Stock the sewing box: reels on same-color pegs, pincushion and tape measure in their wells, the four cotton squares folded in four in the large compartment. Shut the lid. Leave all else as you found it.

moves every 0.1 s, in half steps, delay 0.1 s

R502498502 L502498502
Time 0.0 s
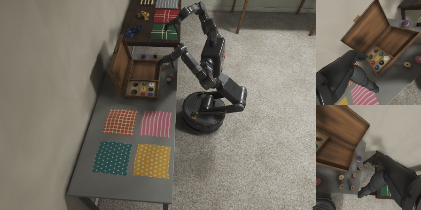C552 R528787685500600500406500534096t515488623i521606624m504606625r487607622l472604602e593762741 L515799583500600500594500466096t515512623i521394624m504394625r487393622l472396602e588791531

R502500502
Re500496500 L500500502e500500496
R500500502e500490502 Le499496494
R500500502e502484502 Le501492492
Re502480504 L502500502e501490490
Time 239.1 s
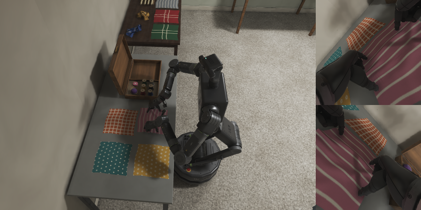C552 R485882533499600500401499490067t515491624i515601625m507544574r490540566l479539560e534823611 L481882486500600500596500472066t515508624i515398625m506457575r490460566l479461560e538850409

R502506500 L500504500
Rt500501501 L502504500
L502504500
R502504502 Lt501499500
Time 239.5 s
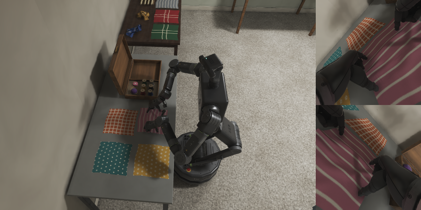C552 R485882533499600499401499490067t515491624i515602625m507544574r490540566l479539560e534823611 L481882486500600500596500472066t514509624i515398625m506457575r490460566l479461560e538850409

hold
Lt501499501
hold
Lt502498501
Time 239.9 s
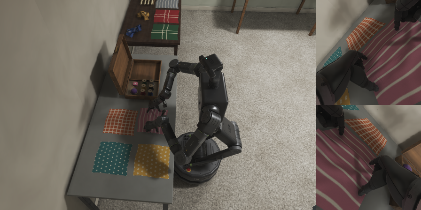C552 R485882533499600499401499490066t515492624i515602625m507544574r490540566l479539560e534823611 L481882486500600500596500472066t514509624i515398625m506457575r490460566l479461560e538850409

Li501501500
L502506500
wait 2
Rt500505500i500495500 L502504500t501494501i500509501
R502506502502500498500t500510500i500489500 L502504500500498500500t501488500i500514501
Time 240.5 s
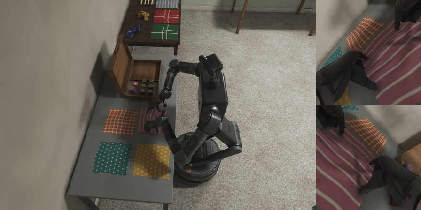C552 R485882533499600499401499490065t515492624i515601625m507544574r490540566l479539560e534823611 L481882486501600500596499472065t515508624i516400625m506457575r490460566l479461560e538850409

Rt500511500i500487500 Lt500487500i499514500
Ri500487500 Lt500488500i499513500
R500506502t500510499i500486500 Lt500489500i500512500
Rt500513500i500493500 Lt500493500i500507500
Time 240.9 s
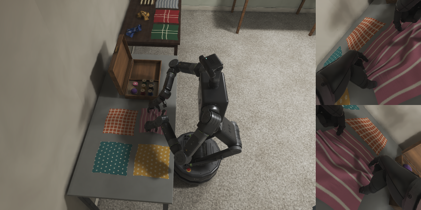C552 R486882533500600500401500490052t515500624i515590625m507544574r490540566l479539560e534823611 L481882486500600500596500473046t515496624i514413625m506457575r490460566l479461560e538850410

Rt500513500i500493500 L500506498500500498500i500506500
Rt500506500i500494500 L500506498t500495500
Rt501505500
Rt501505500 Lt500495500
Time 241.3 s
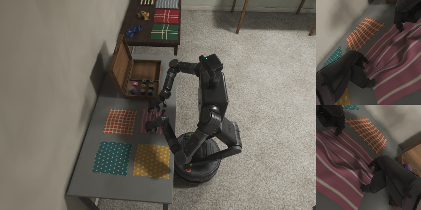C552 R485882533500600500401500489040t514509624i515583625m507544574r490540566l479539560e534823611 L480882486500600500596500472038t515490624i515418625m506457575r490460566l479461560e538850410

R502506502 Lt501499500i501501500
Rt501502501i501498501 Lt501487499i501514499m500500498r500500498l500500499
Rt501511500i501488500m500500499r500500499l500500499 Lt502475496i503526495m500500497r500500497l500500497
Rt502524497i503475496m500500497r500500497l500500497 Lt502470494i503530493m500500497
Rt503533493i504468492l501500497 Lt502481496i502517496m500500497r500500497l501500497
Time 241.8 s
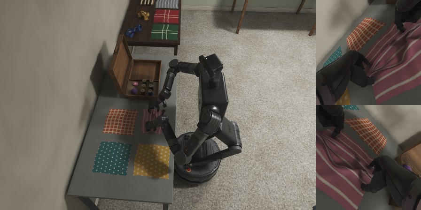C552 R485882533500600500401500490031t515514624i515577625m507544574r490540565l479539559e534823611 L481882486501600500596499473011t516473622i517438622m506457572r490460564l479461558e538850409

Rt503527493i503476493m500500497r500500497 Lt499519503i498479504m500500502r500500502l500500502
Rt501511498i500492499m500500497r500500497l501501498 Lt498529505i497470506m500500502r500500502l500500502
Rt500501501i499501502m500500497l501500498 L502500500t498531504i497471504
Rt500499501i499502502m500500497r500500497l500500498 Lt499521501i498481501m500500502r500500502l500500502
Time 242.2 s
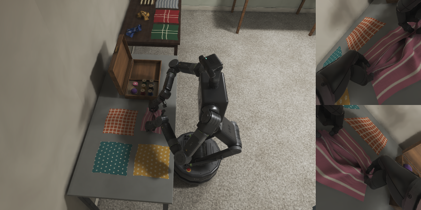C552 R486882533500600500401500490000t516537621i517555622m507544569r490540561l479540555e534823611 L480882486500600500596500473034t515489625i515422626m506457573r490460565l479461558e538850409

Rt499499501m500500497l500500498 Lt500505500i499488500l500500501
Rt499497502i499502502m500500497r500501497l500500498 Lt500493499i500493499
Rt499496502i499503502l500501498 Lt501490500i501498500
Rt499495502i499504502r499502500l500501500 Lt501490500i501501500
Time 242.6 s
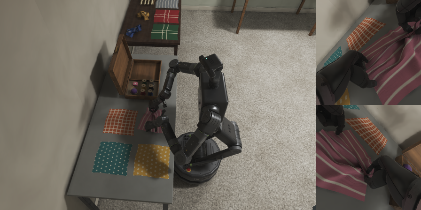C552 R486882533500600500401500490000t516537622i517556623m507544566r491541558l479540553e534823611 L481882486500600500596500473044t514493624i514411625m506457575r490460566l479461559e538850409

Ri499503501m500500502r499501502l500500501 Lt501491500i501503500
Ri499503501m500500503r500500503l500500502 Li501505500
Ri499503501m500500504r500499503l500499503 Lt501493499i501507500
Ri499503501m500500503r500499503 Li501507500
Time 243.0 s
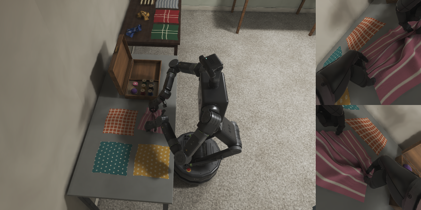C552 R486882533500600500401500490000t516535623i516557624m507544568r490541560l478540554e534823611 L481882486501600500596499473036t515486624i515414625m506457575r490460566l479461559e538850410

Rm500500503l501499502 Li500507500
Rt499496501i499504501r500500502l501500502 Lt500499500i500507500
Rm499500502 Lt500501500i500507500
Lt500502500
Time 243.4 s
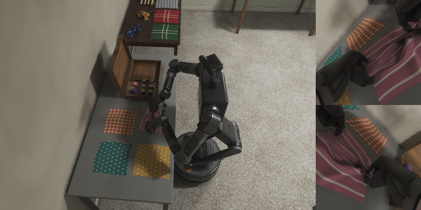C552 R486882533500600500401500490001t515535623i516557624m507544571r490541563l479539557e534823611 L480882486500600500596500473029t515482624i515419625m506457575r490460566l479461559e538850409

Rr500500501 Lt500503501
Rm500500501 Li501504501
Rl500500501 Lt500503501
Rt500496501
Rr500500501 Lt500503500i500502500
hold
Lt500501500
Rt500492502i499508502m500500501 Lt500506500i500496500
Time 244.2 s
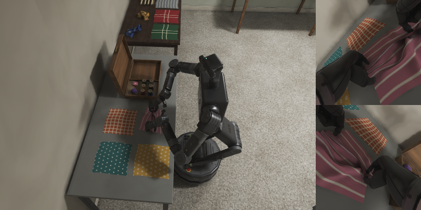C552 R486882533500600500401500490002t515534623i516558624m506544573r490541565l479540559e534823611 L480882486500600500596500473032t515486625i515422626m506457575r490460566l479461559e538850409

R502504502t499478503i498522503 L504504500t500513500i501488500
Rt500467502i498535502m500500501r500499501l500500501 Lt500521498i501480499
R502504502t500468500i499534500m500500501 Li501478498
Rt501475497i501528497r500500501 Lt500506500i501483498
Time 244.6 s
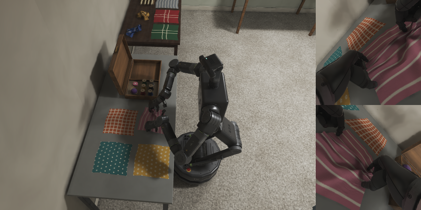C552 R486881533500600500401500490047t515504626i514588627m506544574r490540566l479539559e534823611 L481882486500600500596500473060t515505623i516404625m506457575r490460566l479461559e538850409

Rt500489498i502517496 L498500500t500499501i500490498
R500502500t500495499i502510497 L500500500t500497501i500497499
Lt500495501i499505502
Rt499500500i500496501 L502502500t500492501i499512503m500500498r500500498l500500499
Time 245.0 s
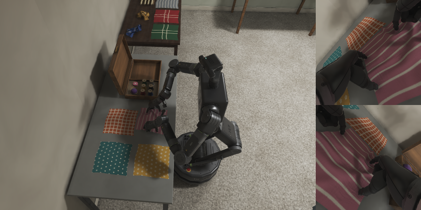C552 R486882533501600500401501490067t515493624i516606623m506544574r490540566l478540560e534823611 L481882486501600500596499473064t515504624i516395624m506457575r490460566l479461559e538850410

R502502500t500501500i499492502 Lt501487502i500517504m500500497r500500497l501500497
Rt500502500i499492502 Lt500486501i500518503m500500497
L502504498t500491501i500513502m500500497r500500497l501499497
Rt501503501i500495502 Lt500496500i501507501m500500497r500500497
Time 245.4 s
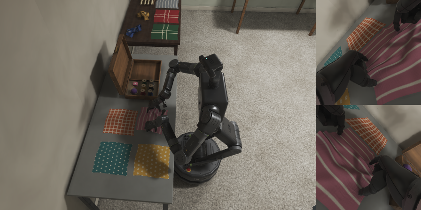C552 R486882533500600500401500490063t515494624i515600624m506544574r490540566l478540560e534823611 L480881486500600500596500473044t515492626i515410627m506457571r491460563l479461556e538850410

R500504502 L502504498t500501500i501502500m500500497l500500498
Rt501503501i500495501 Lt500504499i501499499m500500497r500500497l500500498
Ri500495501 Lt500505499i500498499m500500497
Rt500504501i500496501 Lr499499499l500499499
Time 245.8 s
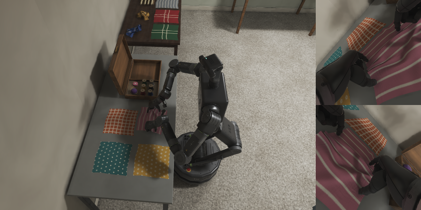C552 R485882533500600500401500490061t515495624i515598625m506544574r490540566l478540560e534823611 L480882486500600500596500473047t515495625i515409626m506457567r491460559l479460554e538850409

Rt500509501i500493501m500500498r500500498l500500498 Lm500500501r499498501l500500501
Rt500510501i500492501m500500497r500500497 Lm500500503r499499502l500500502
Rt500509501i500492501m500500497r500500497l501500497 Lt500501500i500499500m500500503r500500502l500501503
Rt500506501m500500497r500500497 L500502500m500500503r500500502
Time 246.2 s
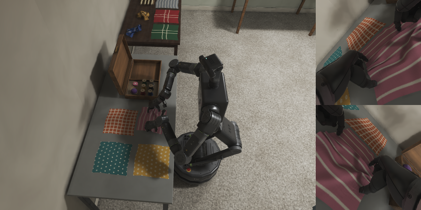C552 R486882533500600500401500490053t515501625i515593626m506544571r490540563l479540557e534823611 L481882486500600500596500473049t515496625i515408626m506457569r490459561l478460556e538850409

R502504500t500503500i500498500m500500497r500500497l501501498 L500500500t500501500r500500502
R502500500t500501500i501500500m500500497l500500498 L500496500i500499500m500500502r500500502l501500501
R502492500m500500499r500501499l500500499 L500488500t500506499i500495499m500500504r500501503l501501502
R500484502m500500501r500501500 L500480500i500494499r500500502l500500502
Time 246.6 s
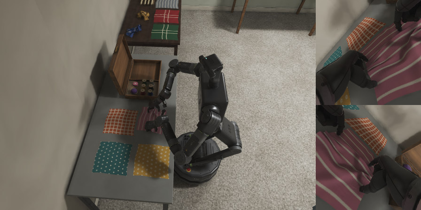C552 R486881533501600500401501490051t515502625i515592626m506544568r490540561l479540555e534823611 L481881486501600500596499473052t515498625i515407626m506457572r490460564l479461558e537850410

R500478500t500495499i500504499m500500506r500500504l500499504 L500476500t500505500i500496500r500500502l500500502
R502480500r500499505 L502478500i500499500
R502486500 L502486500
Rt500498500
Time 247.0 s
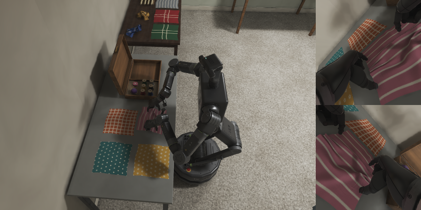C552 R486878533500600500401500490057t515498624i515596625m506544574r491540565l479539559e534822611 L481877486501600500596499473058t515503625i515403626m506457574r490460566l479461559e536849410

Rl500500501
Rt500503500i500497500 Li500501500
Rt500509500i500491500 Lt500494500i500507500
R502498500t500512500i500486500 Lt500489500i500512500
Rt500512500i500486500 Lt500490500i500511500
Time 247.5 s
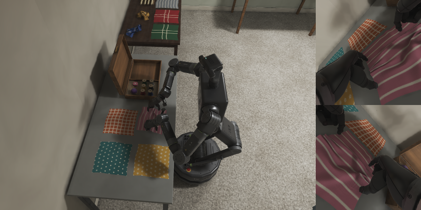C552 R486878533500600500401500490046t515505624i515587625m506544574r491540566l478539560e534822611 L480877486501600500596499473049t515498625i515410626m506457574r490460566l479461560e536849410

Rt500512500i500487500 Lt500490500i500511500
Rt500511500i500488500 Lt500490500i500512500
Rt500510500i500488500 Lt500491500i500512500
Rt500509500i500489500 Lt500491500i500512500
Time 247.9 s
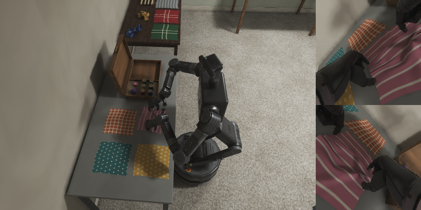C552 R486878533500600500401500490022t515520624i515569625m506544574r491540566l478539560e534822611 L480877486501600500596499473027t515484625i515427626m506457574r490460566l479461560e536849410

Rt500509500i500496500 Lt500491500i500506500
Rt500503500i500499500 Lt500490500i500506500
Rt501510498i501488497m500500499r500501499l500500499 Lt500498499i500504499
Rt500502500i500498500m500500501r499500500l501500500 Lt501489497i502515496m500500498r500500499l500500499
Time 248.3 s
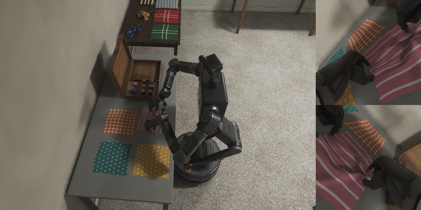C552 R486878533500600500401500490012t515527624i516564625m506544574r491540566l478539560e534822611 L480877486501600500596499473015t515475625i515434625m506457574r490460566l479461560e536849410

Rt500506499i500496499m500499500 Lt500496500i500502500m499500500r500501500l501500500
Rt501515496i502489496m500500497r500500498l500501498 Lr500500501
Rt500499500i500502500m499500500r500500501l500501500 Lt499501500i499497501m500500501r500500501
Ri499507502m500500501r500500501l500500501 Lt499500500i500498500
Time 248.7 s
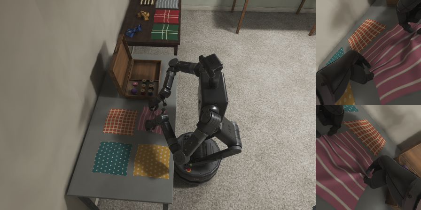C552 R486878533500600500401500490000t516538622i517555622m506543572r490540565l479540558e534822611 L480877486501600500596499473009t515471624i515437625m506457574r490460566l479461559e536849410

Rm500500502
Rt500497501 L500496500
R502496502
R504496502
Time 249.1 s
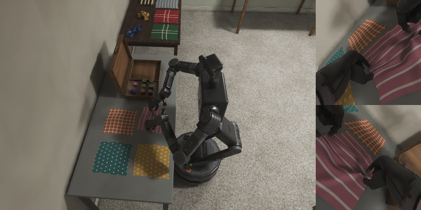C552 R486878533500600500401500490010t515529624i516564625m506544574r490540566l479539560e534822611 L480877486501600500596499473010t515471624i516436625m506457574r490460566l479461560e536849410

R504496502 L500498502
R504496502 L498496502500498500500
hold
R502496502
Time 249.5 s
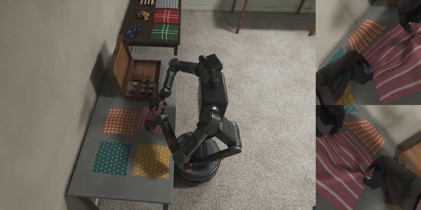C552 R486877534500600500401500490010t515529624i516564625m506544574r490540566l479539560e534821612 L480877486501600500596499474010t515471624i516436625m506457574r490460566l479461560e535849410

R502496502 L500498502
R504496502 L498496502
R504496502
R504496502 L500496500500498500500
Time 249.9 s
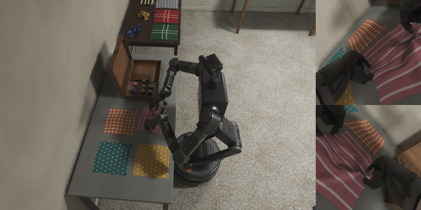C552 R487877534500600500401500490010t515529624i516564625m506544574r490540566l479539560e534821612 L479876487501600500596499474010t515471624i516436625m506457574r490460566l479461560e535849411

R502496502 L500498502
R502496502
R504496502 L500498500
R504496502 L500496500
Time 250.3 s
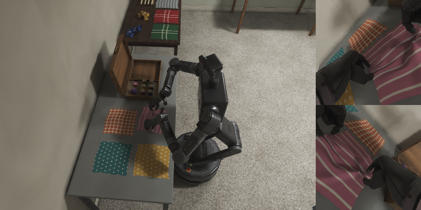C552 R487877534500600500401500490010t515529624i516564625m506544574r490540566l479539560e535821613 L479876487501600500597499474010t515471624i516436625m506457574r490460566l479461560e535849411

R504496502 L498496500500498502500
R504496502
L500498502
R502496502
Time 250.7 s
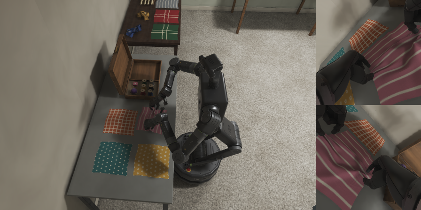C552 R487876535500600500401500490010t515529624i516564625m506544574r490540566l479539560e535821613 L479876487501600500597499475010t515471624i516436625m506457574r490460566l479461560e535849412

R502496502 L498496500
R504496502
L500496500
hold
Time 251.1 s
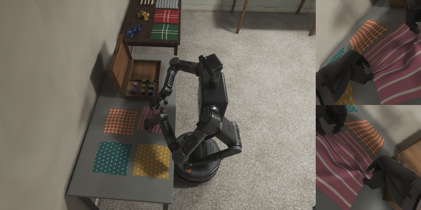C552 R488876535500600500401500490010t515529624i516564625m506544574r490540566l479539560e535821614 L478876487500600500597500475010t515471624i516436625m506457574r490460566l479461560e534849412

R502498502 L500498502500498500500
hold
L502498500
hold
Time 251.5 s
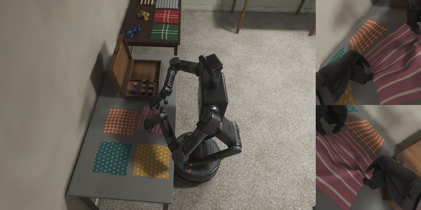C552 R488876535500600500401500490010t515529624i516564625m506544574r490540566l479539560e535821614 L478876487501600500597499476010t515471624i516436625m506457574r490460566l479461560e534849412

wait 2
R502500498 L500502500
R502504498 L500504500
R502510500 L502510500
R502514500 L502514500
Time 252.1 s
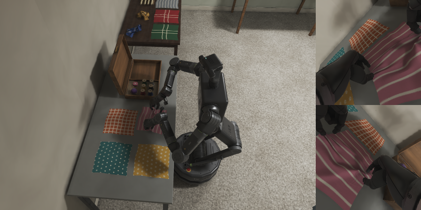C552 R488877535500600500401500490010t515529624i516564625m506544574r490540566l479539560e536821614 L478877488501600500597499476010t515471624i516436625m506457574r490460566l479461560e534849412

R502516500 L502516498
R502514498 L500514500
R502510498 L500510500
L500506500
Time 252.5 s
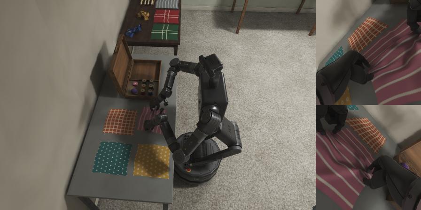C552 R488880535500600500401501490010t515529624i516564625m506544574r490540566l479539560e536823613 L478880487501600500597499476010t515471624i516436625m506457574r490460566l479461560e536850412

R502502500
Lt500499500
Lt501494499i500504499m500500499r500500498l500500499
L502498500t501491498i501507498m500500497r500500497l500500497
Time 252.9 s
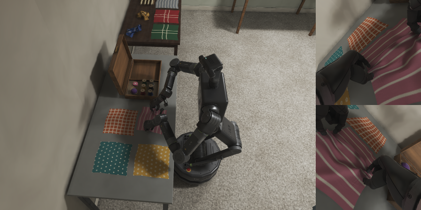C552 R488881535500600500401500490010t515529624i516564625m506544574r490540566l479539560e536823613 L478881487501600500597499476008t515470624i516437625m506457574r490460566l479461559e536850412

Lr500500497
Lt500504501i499496501m500500501r500500501l500500501
Ll500500502
R500498500 L502500500
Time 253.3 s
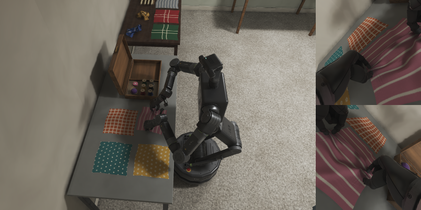C552 R488881535500600500401500490010t515529624i516564625m506544574r490540566l479539560e536823613 L478881487501600500597499476006t515468624i516437625m506457573r490460565l479461559e536850412

R500500500 Lr500500501l500500501
L502502500
R502502500
R502502500
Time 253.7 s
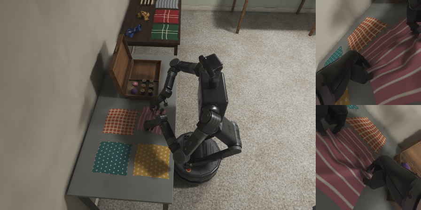C552 R488881535500600500401500490010t515529624i516564625m506544574r490540566l479539560e536823613 L478881487501600500597499476009t515470624i515436625m506457574r490460566l479461559e536850412

R502502500 L502500500
hold
R502500500
L500500498
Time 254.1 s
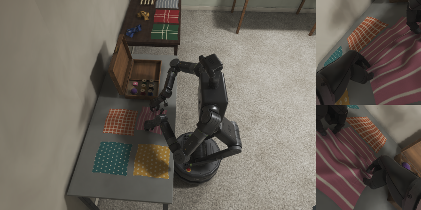C552 R488882535500600500401500490010t515529624i516564625m506544574r490540566l479539560e536824613 L478882487500600500597500476009t515470624i515436625m506457574r490460566l479461560e536851412

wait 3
Rt500504500i500496500 Lt499495500i500503501
hold
Rt500504500i500496500 L502500500t500495500i501504500
Rt499504500i500495500 Lt500495500i501507500
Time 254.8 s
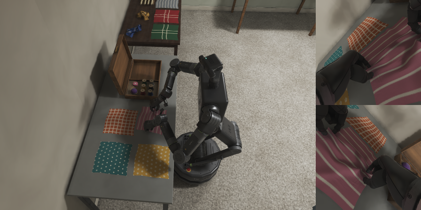C552 R488882535500600500401500490005t515533624i516561625m506543574r490540566l479539560e536824613 L478881487500600500597500476004t515466624i515438626m506457574r490460566l479461560e536850412

Lt500496500
R502502500t500504500i501495500 L502500500t500495500i500506500
R502500500t500504500i501494500 L502500500t500495500i501507499
Rt500504500i501494500 Lt500495500i501507499
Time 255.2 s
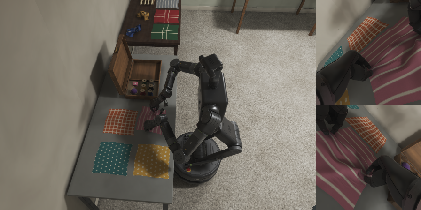C552 R488881535500600500401500490000t515537624i516557626m506543574r490540566l479539560e536824613 L478881487500600500597500476000t515461625i516444626m506457574r490460566l479461560e536850412

Rt500504500i501493499 Lt500493499i501507498
Rt500505500i501492498 Li500503499
Rt500506500i500496499 L502498500t500493498i501508498
Rt501506498i501493498 Lt502485494i503516494m500500498r500499498l500500498
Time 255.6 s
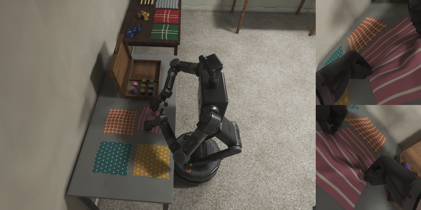C552 R488881535500600500401500490000t515538625i516555627m506543574r490540566l479539560e536823613 L478881487500600500597500476000t515460625i516445626m506457574r490460566l479461560e536850412

Rt502514495i503484494m500500498r500500498l500500498 Lt502478491i504524490m500500497r500500497l501500497
R500500500t503522491i505476490m500500497r500500497l501500497 L500500500t503476490i505525489m500500497r500500497
Rt503525490i505474489m500500497r500500497 Lm500500497r500500497l501499497
Rm500500497r500500497l501501497 Lm500500497r500500497
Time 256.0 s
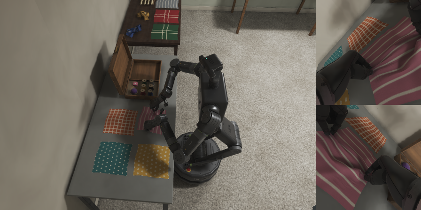C552 R488881535500600500401500490000t515539625i516553626m506544572r490540564l479539558e536823613 L478881487500600500597499476000t515460625i516446626m506456571r490460563l479461557e536850412

Rm500500497r500500497 Lm500500497r500500497l500500498
Rm500500497r500500497l500500498 Lm500500497r500500497l500500498
Rm500500497r500500497l500500498 Lm500500497l500500498
R502500500m500500497l500500498 Lm500500497r500499497l500499498
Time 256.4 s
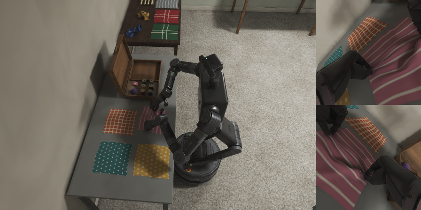C552 R488881535500600500401500490000t515538625i516552626m506544568r490540560l479540554e536823613 L478881487501600500597499476000t515460625i516446626m506456567r490460559l479460553e536850412

Rm500500497r500501497l500501498 Lm500500497l500499498
Rm500500497l500501498 Lm500499498
Lm500499498r499499499l500499499
Rm500501498r500501499l500501499
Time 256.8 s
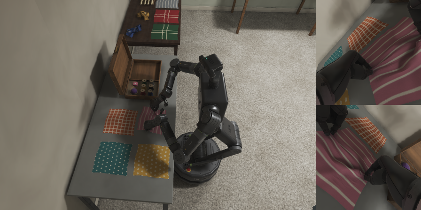C552 R488881535500600500401500490000t515538625i516552626m506544564r490541557l478541552e536823613 L478881487501600500597499476000t515460625i516446626m506455563r490459557l478459551e536850412

Rl500501499 Lr500499499
Rm500501499r500501499 Lr500498499
R500498500r500501499 L500498500
R500496500r499502499 L500494500
R500490500 L500488500
R500484500 L502482500
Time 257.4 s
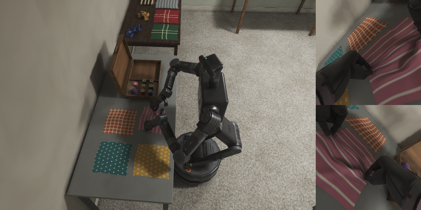C552 R488881535501600500401501490000t515538625i516552626m506545563r490543556l478542551e536823613 L478881487501600500597499476000t515460625i516446626m506455563r490457556l478458551e536850412

R500476500 L502478500
R502474500 L502474500
R502472500 L502472500
R502474500 L502474500
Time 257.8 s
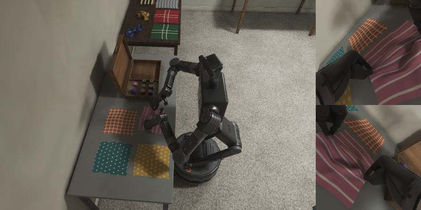C552 R488876535500600500401500490000t515538625i516552626m506545563r490543556l478542551e536821614 L478876487500600500597500476000t515460625i516446626m506455563r490457556l478458551e534849412

R500476500 L502476500
R502480500 L502480502
R502484500 L502484500
R502490500 L500490500
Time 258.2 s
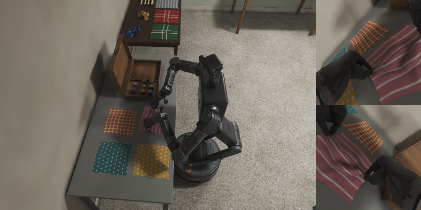C552 R488872535500600500401500490000t515538625i516552626m506545563r490543556l478542551e535820614 L478872487501600500597499476000t515460625i516446626m506455563r490457556l478458551e533848413

L500494500
hold
hold
R500494500 L500494498
R498490498 L500490498
